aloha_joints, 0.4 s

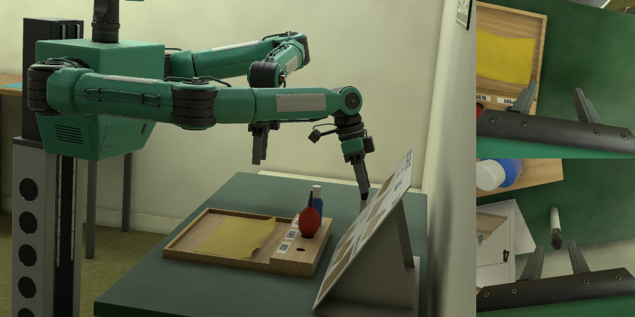R joints 92 4 -89 55 -102 76 -140, 794 27 136, 33 7 -94, -21 98 0, 40. L joints 106 25 -100 108 102 -83 93, 509 42 159, 0 -1 -100, -21 98 -1, 60. Torso joints 603. Base. Camera 1283 -1786 580, -41 89 -21, 90 43 7
[1.845, 0.443, -1.737, 1.893, 1.786, -1.441, 1.625, 0.55, 1.598, 0.077, -1.555, 0.960, -1.781, 1.333, -2.448, 0.36, 0.603, 0.000, 0.000, 0.000]

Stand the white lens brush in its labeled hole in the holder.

[1.845, 0.443, -1.737, 1.893, 1.786, -1.441, 1.625, 0.55, 1.518, 0.057, -1.593, 0.922, -1.821, 1.248, -2.446, 0.36, 0.603, 0.000, 0.000, 0.000]
